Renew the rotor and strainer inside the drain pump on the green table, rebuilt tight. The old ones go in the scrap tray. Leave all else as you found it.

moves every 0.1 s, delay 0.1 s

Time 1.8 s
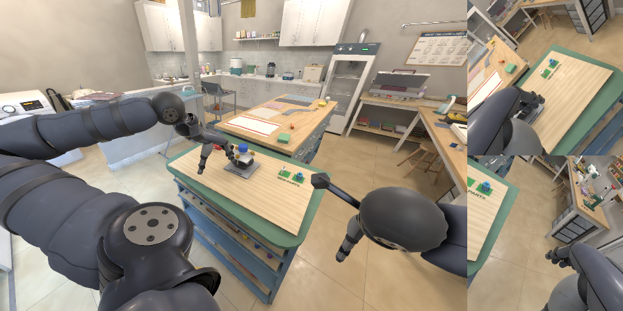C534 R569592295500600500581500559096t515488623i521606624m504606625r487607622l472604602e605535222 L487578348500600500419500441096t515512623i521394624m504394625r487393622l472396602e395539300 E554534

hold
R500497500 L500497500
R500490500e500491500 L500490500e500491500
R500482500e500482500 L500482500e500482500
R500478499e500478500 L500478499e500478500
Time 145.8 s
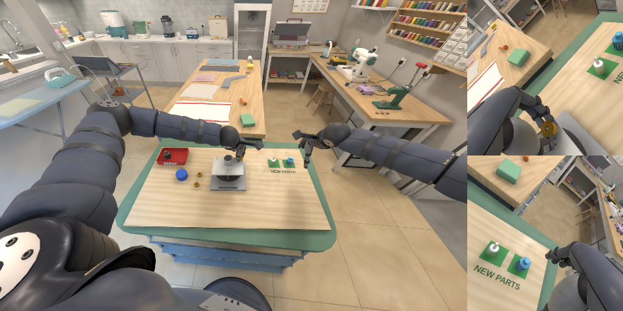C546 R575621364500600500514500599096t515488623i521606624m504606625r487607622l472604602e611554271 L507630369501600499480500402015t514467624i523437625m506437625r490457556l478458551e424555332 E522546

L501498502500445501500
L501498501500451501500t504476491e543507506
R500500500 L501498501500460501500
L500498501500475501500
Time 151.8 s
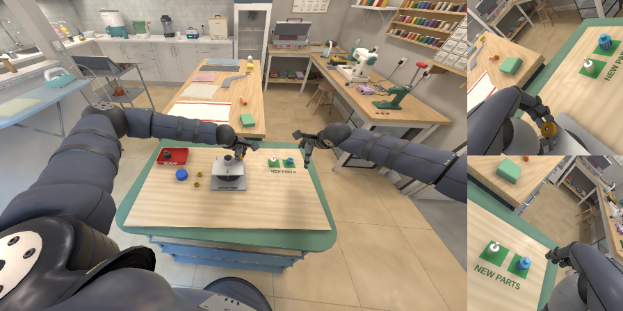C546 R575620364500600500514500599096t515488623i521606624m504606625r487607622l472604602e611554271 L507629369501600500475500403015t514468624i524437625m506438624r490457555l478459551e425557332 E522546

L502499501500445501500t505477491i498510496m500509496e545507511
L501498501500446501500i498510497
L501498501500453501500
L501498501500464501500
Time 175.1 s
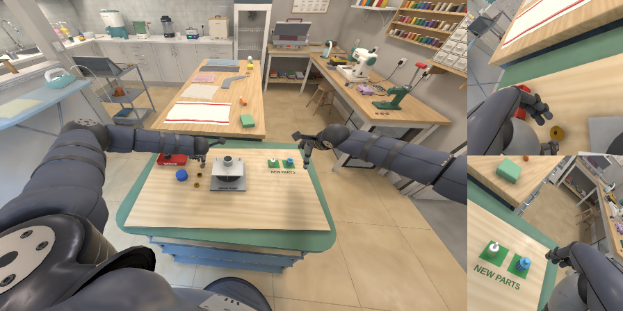C546 R575622364500600500514500599096t515488623i521606624m504606625r487607622l472604602e610555271 L461644380500600500545500411041t515481624i524425625m506425626r490457559l478460554e407560323 E522546

L529459487500512500500r500503504l501502503
L536465485500515500500r500501504
L541471483500517500500r500499503l500500502
L544477481500518501500r500500502e516489509
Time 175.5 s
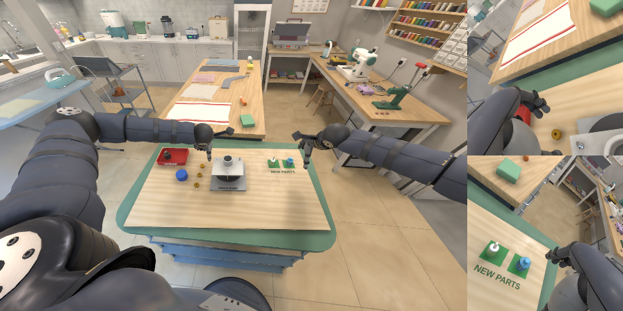C546 R575622364500600500514500599096t515488623i521606624m504606625r487607622l472604602e610555271 L474627374500600500526500403057t515489624i524417625m506417626r490460563l479462557e408555325 E522546

Re500498501 L544482481500518500500r500500502l500500501e519489510
L538491484499515500500l500500501
L528497488499512500500
L516499493
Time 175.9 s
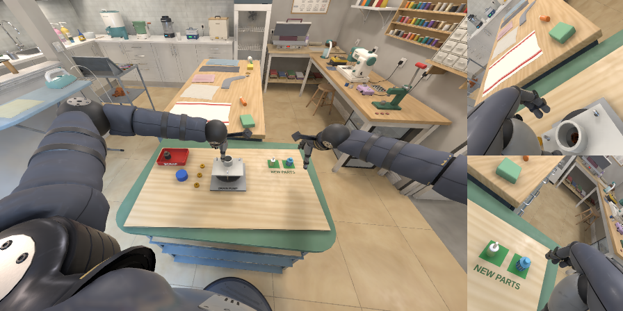C546 R575622364500600500514500599096t515488623i521606624m504606625r487607622l472604602e610555271 L490621367499600500504500400058t515490624i524417625m506417626r490460565l479461559e414552328 E522546

L504501497500502499500
L499500500
hold
hold
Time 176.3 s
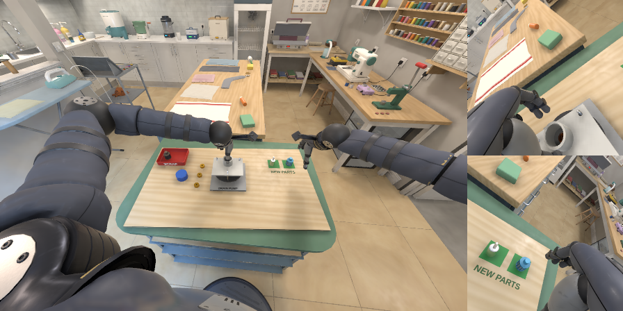C546 R575622364500600500514500599096t515488623i521606624m504606625r487607622l472604602e610555271 L494621365500600500498500400058t515490624i524417625m506417626r490460566l478461559e416552328 E522546

hold
L499508499
L498515498500499500500
L498516498
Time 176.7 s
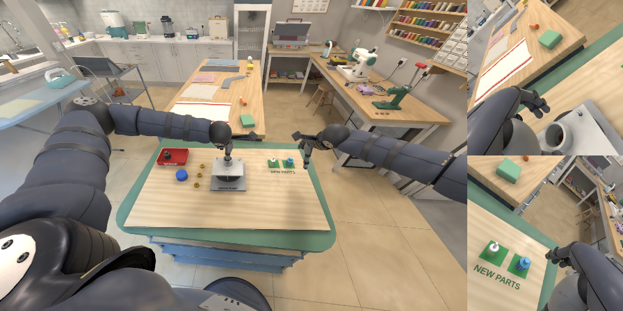C546 R575622364500600500514500599096t515488623i521606624m504606625r487607622l472604602e610555271 L494623365500600500498500400058t515490624i524417625m506417626r490460566l478461559e416554329 E522546

L499514499
L500512500
L501510500
L500506499
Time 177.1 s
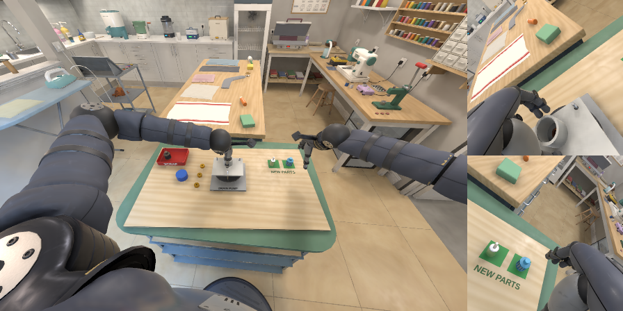C546 R575622364500600500514500599096t515488623i521606624m504606625r487607622l472604602e610555271 L494629365500600500499500400058t515490624i524417625m506417626r490460566l478461559e417557329 E522546

hold
hold
hold
Lt500491500i500509500m500509500
Lt500488500i500512500m500512500
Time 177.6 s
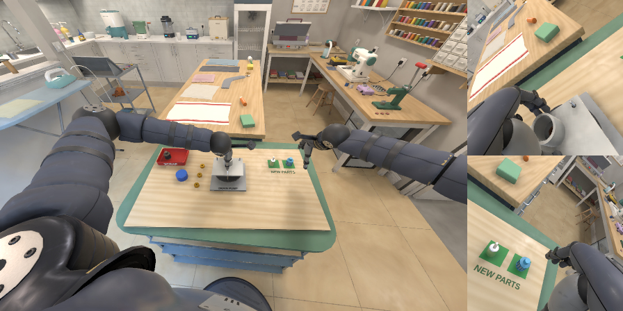C546 R575622364500600500514500599096t515488623i521606624m504606625r487607622l472604602e610555271 L494630365500600500499500400057t515489624i524417625m506417626r490460566l478461559e416557329 E522546

Lt500489500i500511500
Lt501493499i499503500m500504499
Lt502483497i499506499m500507497r500500497l501499498
Lt503472492i498512497m499512495
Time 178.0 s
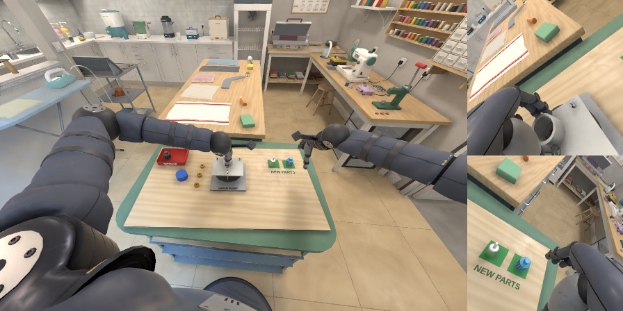C546 R575622364500600500514500599096t515488623i521606624m504606625r487607622l472604602e610555271 L494630365500600500499500400039t515481624i524426626m506426626r490460566l478461559e416557329 E522546

L500495500t502471491i498514496m499514495r500500497l501499497e502494501
L500487500t503469491i498517496m499517495r500500497
L500481500t503470491l500500498
L500479500t503473492i499515497m500515495r500500497l500500498
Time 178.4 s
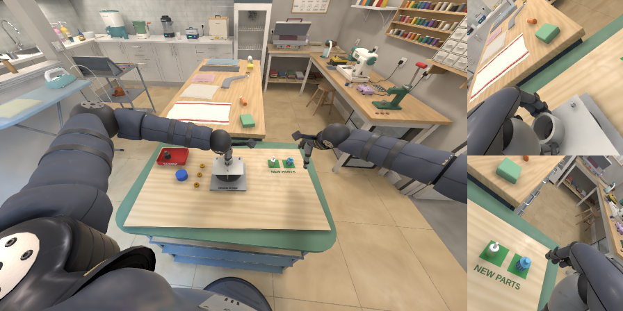C546 R575621364500600500514500599096t515488623i521606624m504606625r487607622l472604602e610554271 L494627365500600500499500400036t514478624i523427625m506427625r490460562l479460556e416554329 E522546

L500479500r500500497l500500498
L500479500t502474493i499513497m500513496l500499498
L500480500t502477494i499512498m500511497r500499497l500499498
L501480500t501479495i499511498l500499498
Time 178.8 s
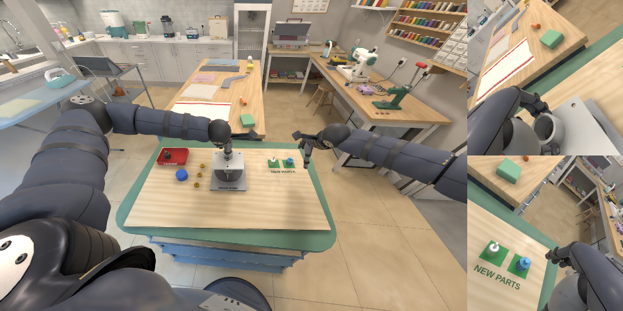C546 R575621364500600500514500599096t515488623i521606624m504606625r487607622l472604602e610554271 L494617365500600500499500400036t515479624i524427625m506428625r490460559l478460553e415550328 E522546

L496482498t501481495i499510498m500510497l500499498
L489485495t501482496i498509498m500509497r500499499
R500499499 L477491492t501484496e479495488
L464500487t501482496r499499499e467499480
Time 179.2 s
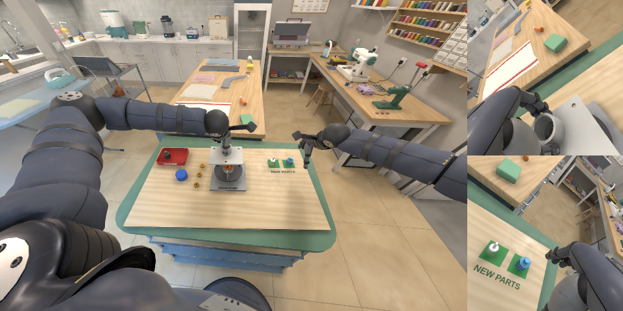C546 R575621364500600500514500599096t515488623i521606624m504606625r487607622l472604602e610554271 L491611364500600500499500400037t515479624i524427625m506427626r490459557l478459551e412548326 E522546

L456507484t501479495i499511498m500510497r499499499e459505473
L453512483t502474493i499513497m500512496e458508468
L453515483t502473493m499513496
L454517483
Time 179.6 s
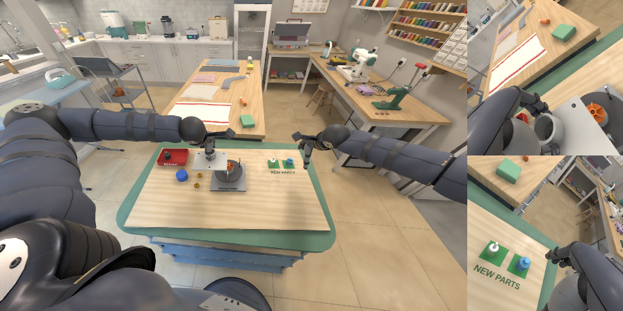C546 R575622364500600500514500599096t515488623i521606624m504606625r487607622l472604602e610555271 L471615357501600500499500400037t515479624i524428625m507428625r490457556l478458551e391552311 E522546

L455518483t502474493
L456520484
L456521484t502476493i499512497m500512496
L456522484
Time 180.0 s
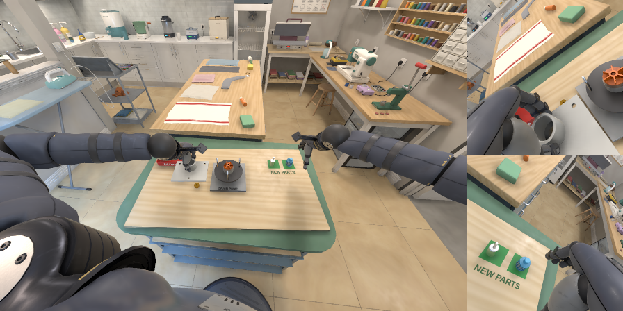C546 R575622364500600500514500599096t515488623i521606624m504606625r487607622l472604602e610555271 L454622351500600500499500400036t515479624i524427625m506428625r490457556l478458551e379555297 E522546

R500500500 L457524484t501477494m500511496
L459526485e485503457
L464527487e491504467
L473527490t502476494
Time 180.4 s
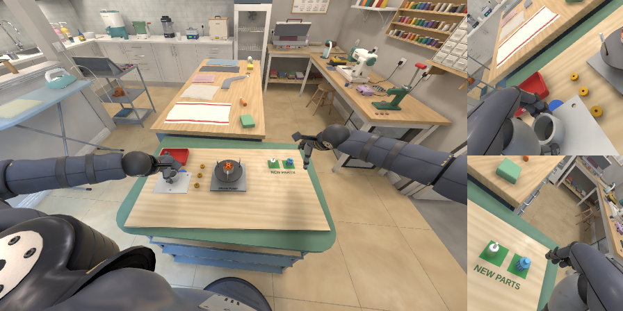C546 R575622364500600500514500599096t515488623i521606624m504606625r487607622l472604602e610555271 L435633344500600500499500400036t514479624i524428625m506428625r490457556l478458551e371557277 E522546

L483524494
L493518498
L499511500500501501500
hold
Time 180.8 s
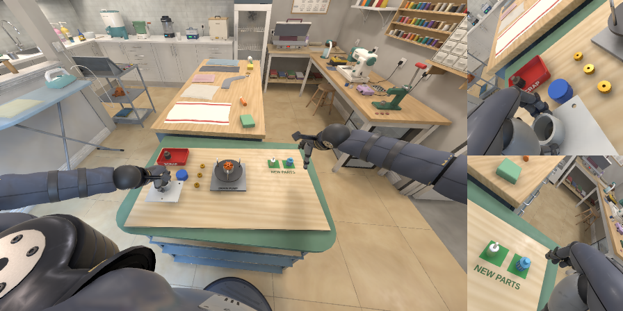C546 R575622364500600500514500599096t515488623i521606624m504606625r487607622l472604602e610555271 L426644341500600500499500400036t514479624i524428625m506428625r490457556l478458551e370557273 E522546

L500500499
hold
hold
hold
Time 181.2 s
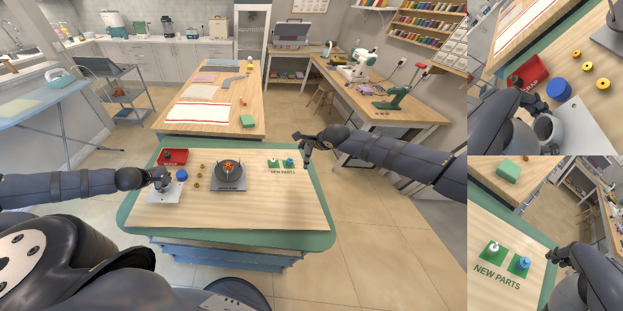C546 R575622364500600500514500599096t515488623i521606624m504606625r487607622l472604602e610555271 L426644341500600500498500400036t514479624i524428625m506428625r490457556l478458551e370556273 E522546

hold
L501500500
hold
L500500500
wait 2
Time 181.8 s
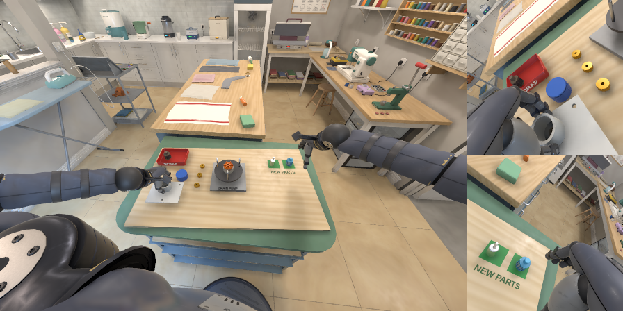C546 R575622364500600500514500599096t515488623i521606624m504606625r487607622l472604602e610555271 L427644341500600500498500400036t514479624i524428625m506428625r490457556l478458551e370557274 E522546

L500501500t502488498i499506499m500506499
L500501500500502500500t501500500i500501500m500501500
L500500500500503500500t500501500i500498500m500499500
L499499500500502500500t500502500i500497500m500497500
L500491500t499503500i500496500m500496500
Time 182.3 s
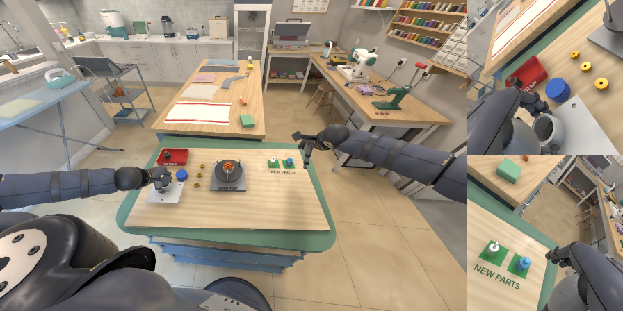C546 R575622364500600500514500599096t515488623i521606624m504606625r487607622l472604602e610555271 L426644341500600500495500400040t514482624i524426625m506426626r490457556l478458551e369556273 E522546

L500481500t500508500i500493500m500492500r500501502l500501501
L500478499500498500500t500508500i500492500m500492500r501503503l501503503
L500481499500497500500t501506500r500502506l501502505
L500489500500498500500t501502500i499497500r500501504l501501503
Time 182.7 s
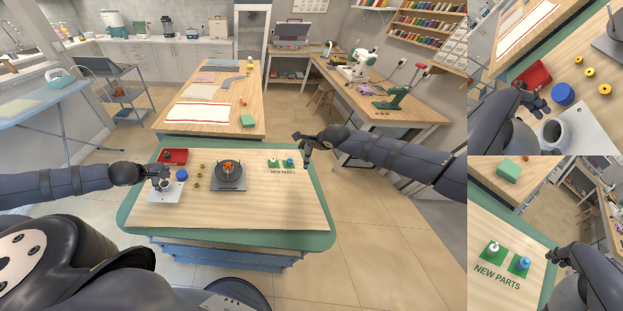C546 R575622364500600500514500599096t515488623i521606624m504606625r487607622l472604602e610555271 L426637341500600500497500400056t514489624i524418625m506418626r490460558l478460553e369556270 E522546

L500497500500499500500r500500503l500500502
Lr500500502l500500502
L500500500r500500502
Lr500500502
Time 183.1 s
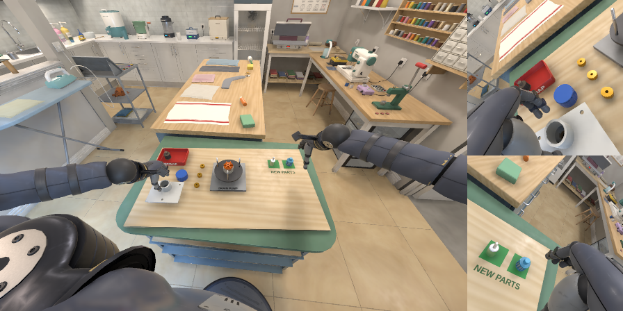C546 R575622364500600500514500599096t515488623i521606624m504606625r487607622l472604602e610555271 L426635341500600500498500400058t515490624i524417625m506417626r490460563l478461557e368556268 E522546

Lt500502501i499497501m500505498r500500502l501500502
Lt500509501i497489501m499519489
Lt500517500i494483500m499536468r500500502
Lt500519498i493483498m500533460l500500501
Li495489497m501518463
